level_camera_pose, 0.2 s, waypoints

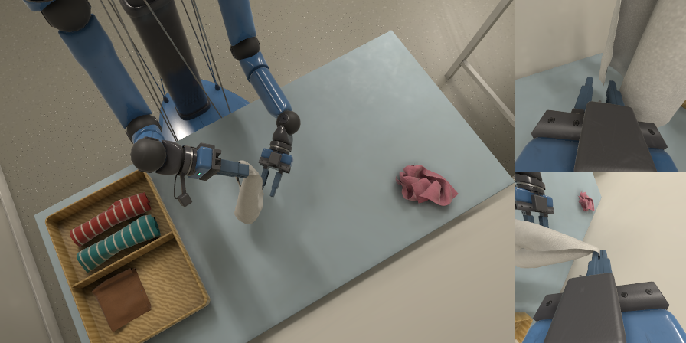R -74 894 296, 88 47 -2, 47 -88 -1, 2. L -21 1159 318, -31 18 -93, -94 6 33, 28. Base. Camera 1318, -4 95 31, 100 4 0
R482723324588547498547412499002 L495790329469518407406506533028 B500500500

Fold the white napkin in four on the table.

R482724324588547498547412499000 L493790326468518407406506533028
